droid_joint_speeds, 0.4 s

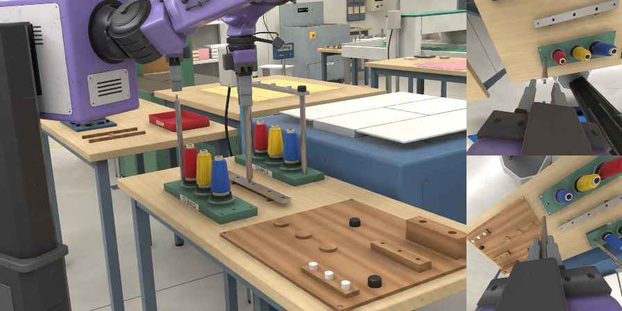R joints 135 63 45 128 -50 -91 -53, 401 -245 296, 0 -1 -100, 70 72 -1, 15. L joints 116 24 61 90 -40 -88 35, 526 85 301, 0 0 -100, -73 -68 0, 33. Torso joints 838. Base. Camera -784 -1088 534, 77 58 -25, 59 -81 -6

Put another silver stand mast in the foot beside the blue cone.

[-0.23, -0.20, 0.14, 0.00, -0.12, 0.17, -0.55, 1.00, 0.00, 0.00, 0.00, 0.00, 0.00, 0.00, 0.00, 0.65, 0.000, 0.000, 0.000, 0.000]
